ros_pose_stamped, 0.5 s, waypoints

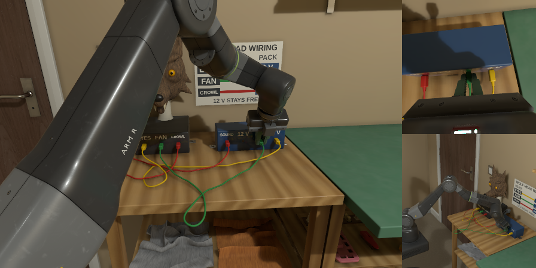R 670 -424 44, 52 -1 -85, -1 -100 0, 12. Camera -75 -206 347, 94 -3 -34, -4 -100 -3
pose: {position: {x: 0.6700, y: -0.4237, z: 0.0442}, orientation: {x: 0.963, y: -0.005, z: 0.270, w: 0.002}}
gripper: {position: 0.0118}

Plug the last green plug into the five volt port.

pose: {position: {x: 0.6684, y: -0.4239, z: 0.0440}, orientation: {x: 0.963, y: -0.005, z: 0.269, w: 0.002}}
gripper: {position: 0.0278}
